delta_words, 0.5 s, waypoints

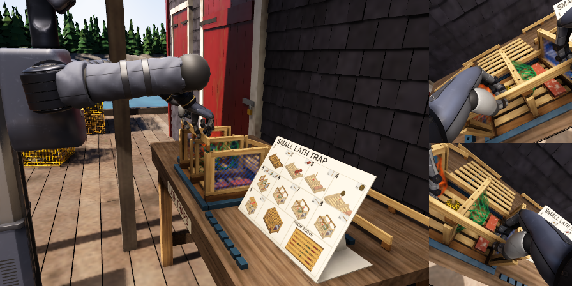R -43 295 1163, -2 100 6, 94 -1 34, 4, tips 15 37 125, 25 55 125, 6 55 125, -10 41 57, -21 40 52. L -98 295 1315, 17 97 -20, -94 10 -31, 4, tips 15 -37 125, 23 -56 126, 7 -55 126, -10 -43 55, -22 -41 51. Base. Camera 545, 0 27 96, 100 -2 0

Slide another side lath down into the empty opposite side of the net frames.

R down 11 tipaway 0 close 4t502522492i497491496m499489495r499502499l500501499 L down 11 tipaway 0 close 4t501479492i498510496m498511494r500501500l501500501 B500500500
